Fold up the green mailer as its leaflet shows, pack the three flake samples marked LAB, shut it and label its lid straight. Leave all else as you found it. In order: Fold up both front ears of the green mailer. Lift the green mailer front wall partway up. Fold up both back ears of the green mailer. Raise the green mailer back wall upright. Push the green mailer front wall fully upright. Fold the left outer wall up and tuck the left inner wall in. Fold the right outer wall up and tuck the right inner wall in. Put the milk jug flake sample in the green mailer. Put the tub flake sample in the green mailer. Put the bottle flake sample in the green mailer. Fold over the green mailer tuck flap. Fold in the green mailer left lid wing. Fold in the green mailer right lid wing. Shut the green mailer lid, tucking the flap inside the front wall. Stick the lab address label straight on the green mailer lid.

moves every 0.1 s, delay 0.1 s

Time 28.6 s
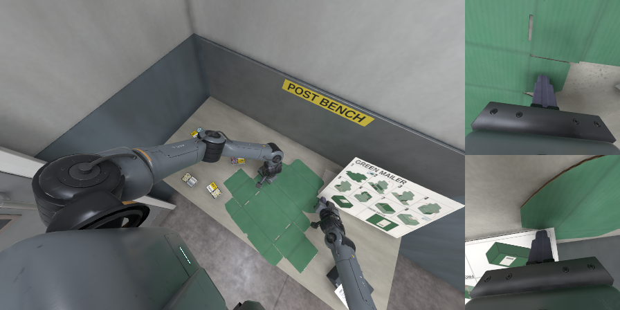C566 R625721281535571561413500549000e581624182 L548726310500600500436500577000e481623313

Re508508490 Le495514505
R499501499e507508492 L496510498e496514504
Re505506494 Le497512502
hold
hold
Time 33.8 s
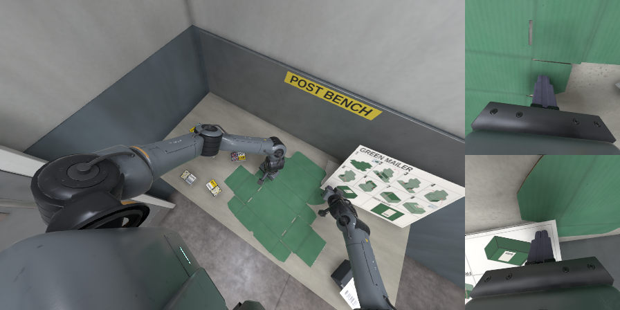C566 R630711293533575558413500549000e583620193 L548719313501600501435500576000e480621318

hold
R510492523
R511491524
R511491526
R512491527
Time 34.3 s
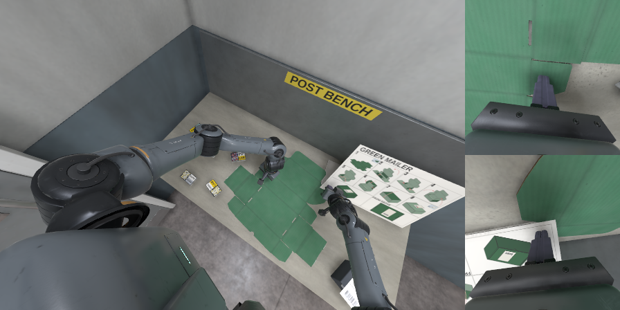C566 R630711294533575558413500549000e583620194 L548719313501600501435500576000e480621318

R512490528
R502498504500500500500 L502499504500500500500
hold
hold
hold
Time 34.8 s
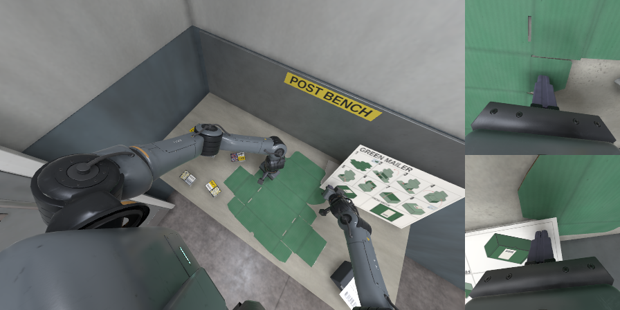C566 R631710295533575557413500549000e583619194 L549718314502600502435500576000e480621317

hold
R495496490496500502500
R487491483491500505500
R483490478488500507500 L500500499
R480493476486500508500
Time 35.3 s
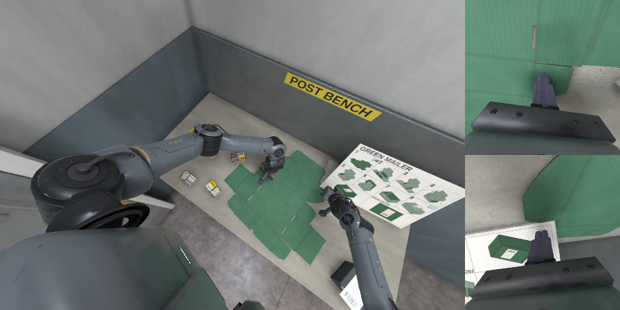C566 R628708291530580553413500549000e585618191 L549718313501600501435500576000e480621317

R477498475485500508500e507489500
R475503475485500508500
R474506476484500509500
R473509476484500509500
R473509476485500509500
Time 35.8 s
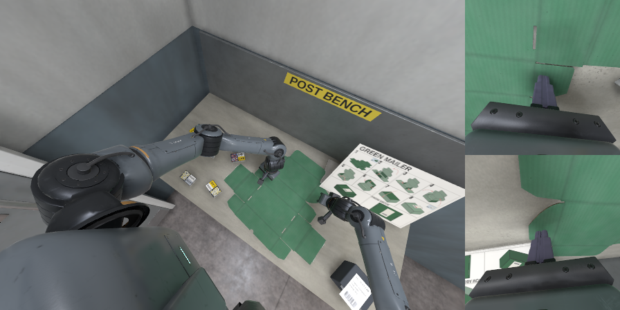C566 R615708278516594529413500549000e588614191 L549719313501600501435500576000e480621317

R474510476485500508500
R477512479485500508500
R480514483487500507500
R487516489492500504500
R494518494 L500501500
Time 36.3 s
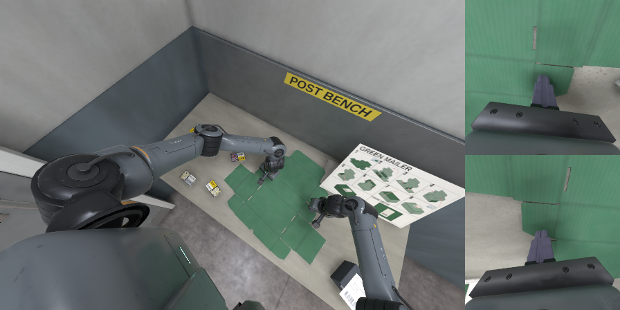C566 R602714267502600503413500549000e584615200 L549719313501600501435500576000e480621317

R498515497 L500503500
R499509499 L500504500
R500506500
hold
hold
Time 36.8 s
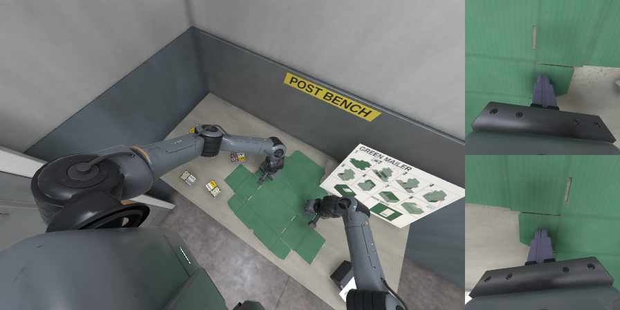C566 R600719265500600500413500549000e581617202 L549719313501600501435500576000e480621317

R493507490500502500500 L495504494500501500500
R486508481501503500500 L491505488499502501500
R479509473500503500500e508508469 L486505483499503501500
R475509470499503501500 L484505481499504501500
R475509473498503501500 L484505484499504501500
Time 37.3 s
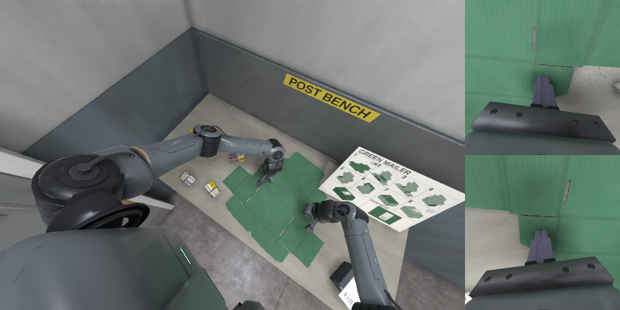C566 R597719261501600502415500552000e583618193 L547719310501600501437500578000e477623317

R479509478499503501500 L486505487499503500500
R486509486
L493505495
R493509492 L494505496500500501500
hold
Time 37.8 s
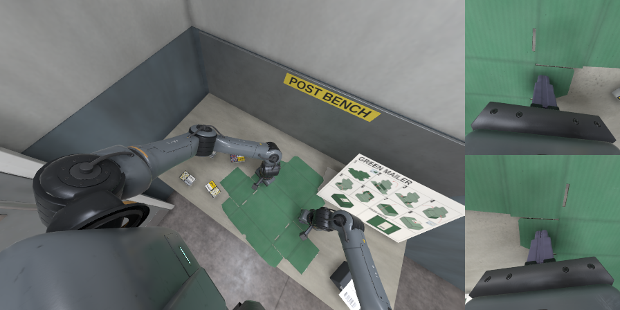C566 R591719254501600502417500555000e585620185 L543719306501600500441501580000e474624318

R495507493 L495503496
R501497495504498498500 L499493496500500500500
R509485498510497495500 L505483495500500498500
R516476503513496494500 L519481487499498494500
R517475509514495494500 L529487479498496490500
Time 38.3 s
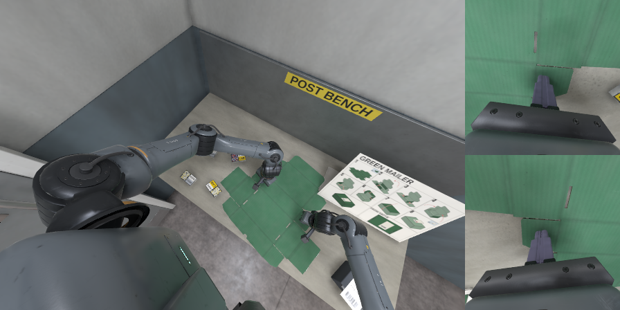C566 R592716254504600508415499553000e587619179 L544715305502600500441501580000e474623319

R515481512514494494500 L532494471498495488500
R514487514513494494500 L532498469498495487500e502506491
R516491519513495494500 L534499468498495487500e503506490
R517493524514495494500 L535497469498495487500e504508488
R517495523514494494500 L534498469498495487500e504509487
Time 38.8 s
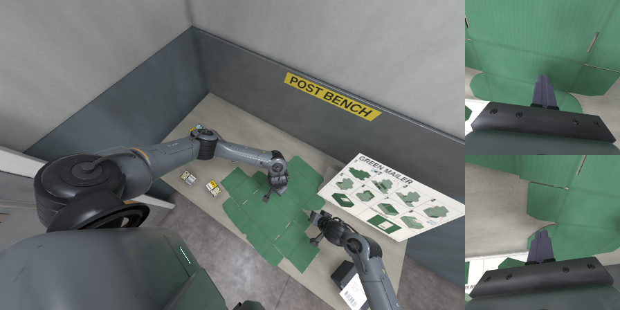C566 R601707261513593534410497544000e590615167 L561712290523597498436517575000e476626315

R517495522514494494500 L534498468497495487500e505509486
R517495523514495494500 L534498469498494487500e506508485
R517494524514495494500 L534498469498494487500e508507484
R517494524514494494500 L533498469498495487500e509506482
R517495523513494494500 L533499470498495487500e511505480
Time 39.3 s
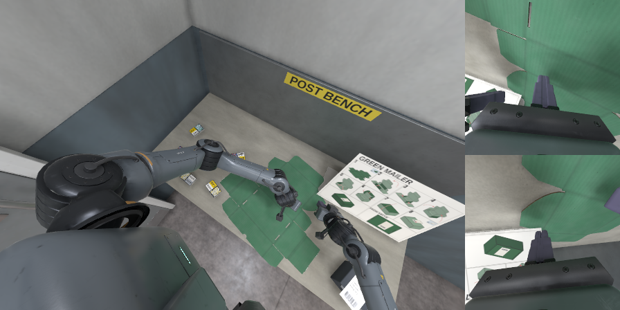C566 R611703274518579558406498533000e589616165 L580710272546589497435536566000e480630306

R517497522512495495500 L529504474498496488500
R516500521511496496500 L522511480499497491500
R512504519 L511516489500498495500
R509506515502500499500 L503518497
R507504511 L499514502
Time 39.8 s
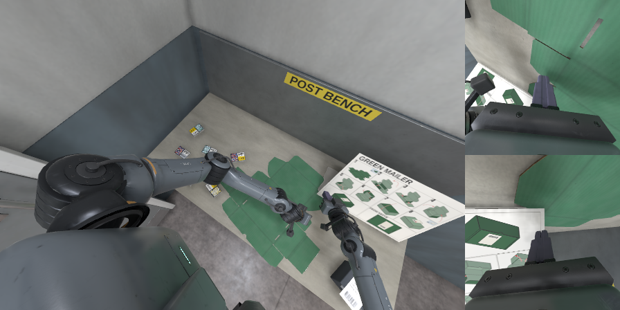C566 R619703286519565574403500525000e587620171 L593714259561579498438550561000e485633295

R503503505 L498508501
R502502502 L496508500
R502503501 L495511500
R501502501
hold
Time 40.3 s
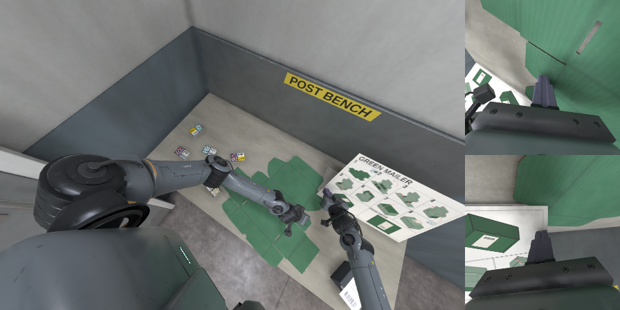C566 R622704289519564574403500525000e585621176 L593717260563578499439551561000e485634293

hold
hold
R500501501 L492513498
R501502502 L490516497
R501501504 L490517497
R503498506
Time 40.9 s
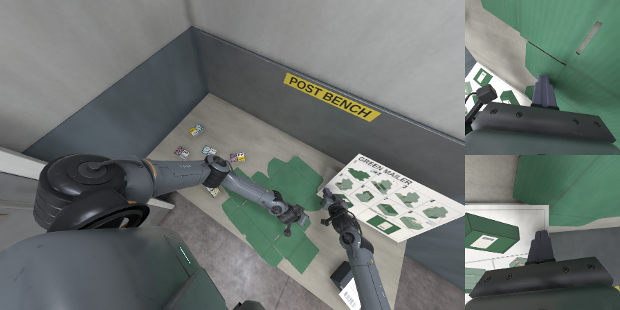C566 R623705290519564574403500525000e585621177 L593717260564577499439551560000e484635293

R506487511
R511472518e509486511
R517457527e512480515
R520453530
R518454529
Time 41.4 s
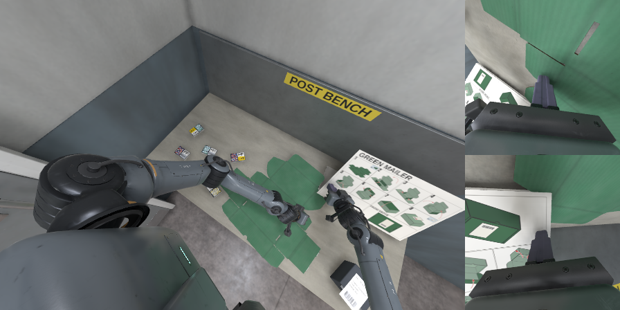C566 R626696295519565574403500525000e588616181 L593717260564576499439552560000e484635293

R516459527
R514465525
R513470523 L488517495
R508481516
hold
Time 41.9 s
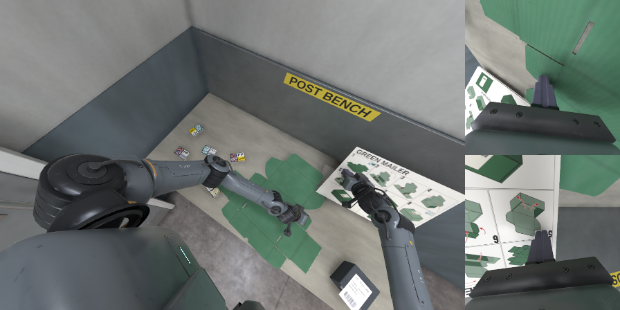C566 R635676307519565574403500525000e591608190 L594717260565576500439552560000e484635293

hold
hold
hold
hold
hold
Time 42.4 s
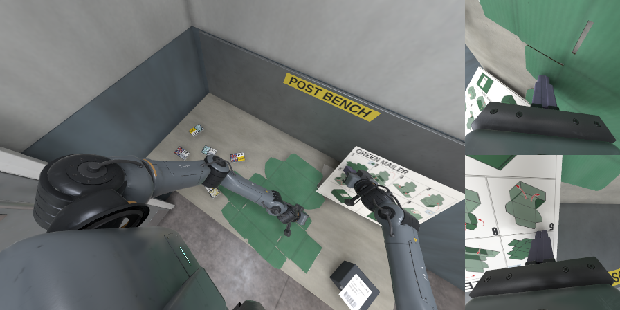C566 R635674309519565574403500525000e591607192 L594717260565576500439552560000e484635293

R494513492
R488529482
R483546473e495518481
R479559468e492520485
R478562470
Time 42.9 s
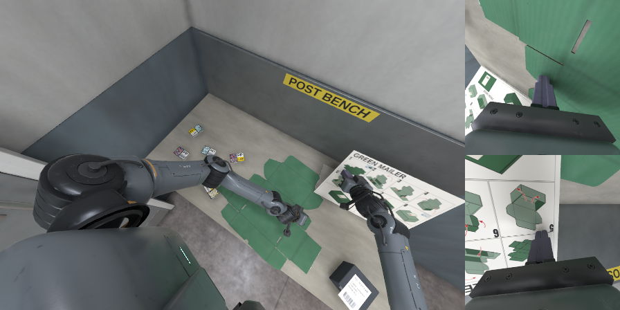C566 R633680303520562576403501525000e590611184 L593718260564577499439552560000e483635293

R481549477
R485541479
R487533485
R492518493
hold
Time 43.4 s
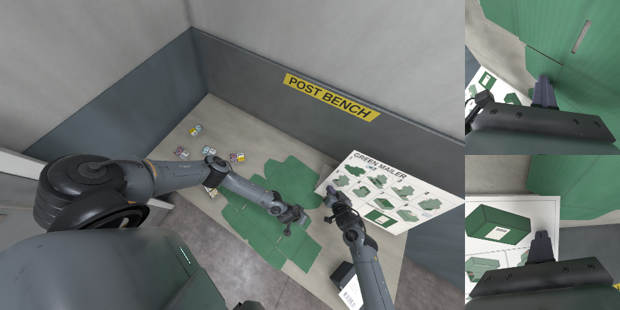C566 R626702293520562576403501525000e585621179 L593718260564576499439552560000e484635293

hold
hold
R491503493 L494511496500501502500
R488498491 L499505497500501500540e506497498
R488494497499499501500 L500496497502502500540
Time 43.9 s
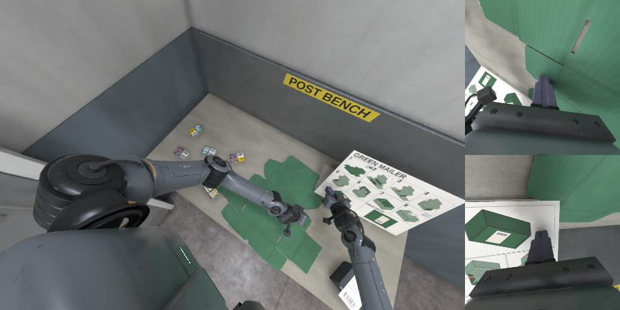C566 R625704291520563575403501525000e585621178 L594717260565576499439552560000e484635293

R490495503 L500487496505505501540
R488498507 L500488497509509501540
R487500507 L500496500512511501540
R492500505 L499500499513513501540
L500500497514513500540
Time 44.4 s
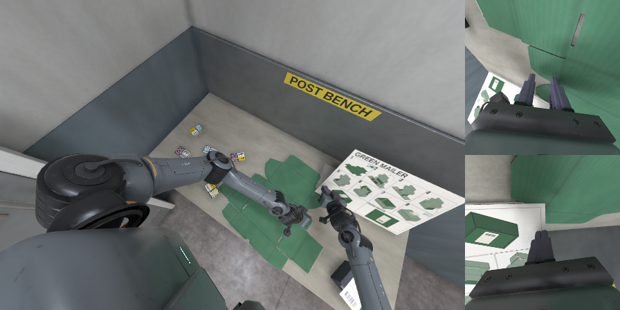C566 R618702292519564575403500524000e586621177 L594713259565576502447543573038e487632296

L500500498514513500528
L500501498514513500500e511490502
L499501498514513500500
L500501498514513501500
L500502498513513501500
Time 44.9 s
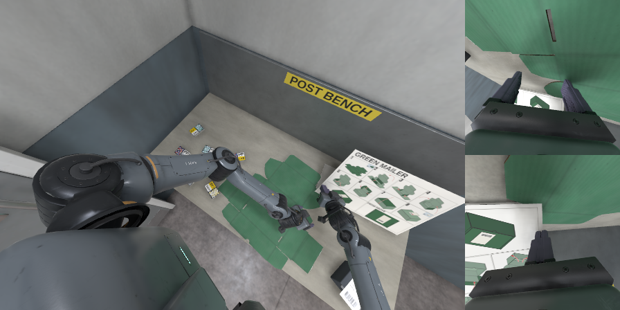C566 R618702293519564575403500524000e586621177 L594713258566575505469520593080e492627297

L500503498513513500500
L499507498510509500500
L499512498506505500500
L497514498
L495513499
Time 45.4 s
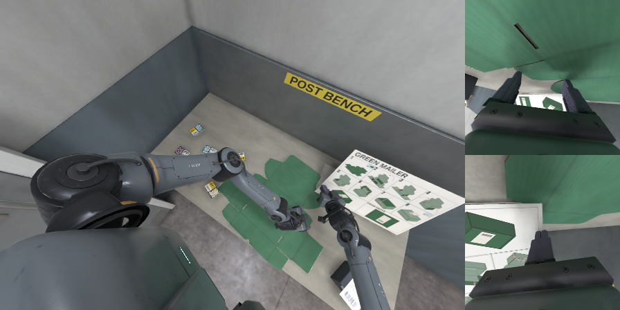C566 R618702293519564575403500524000e586621177 L594716257567574508488500599080e495625295

R502502503 L491518499e499504495
R503505504 L488524499e498506493
R500504503 L487525499
L487525499499501504500
hold
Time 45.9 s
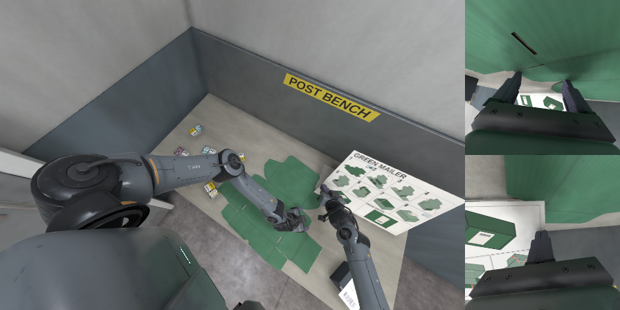C566 R619703295519564575403500524000e584622179 L593717257570571509488500599080e495625295

hold
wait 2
R496502498
R494502497
hold
R495502498
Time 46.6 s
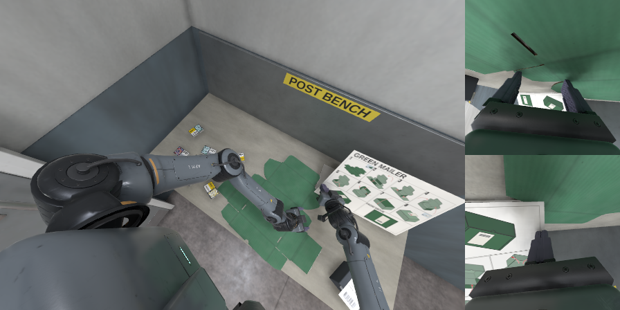C566 R619703294519564575403500524000e584622179 L593717257570571509488500599080e494625295

hold
hold
R498501502 L484524499
R501497506 L481524499
R504485513e506489511 L481523499
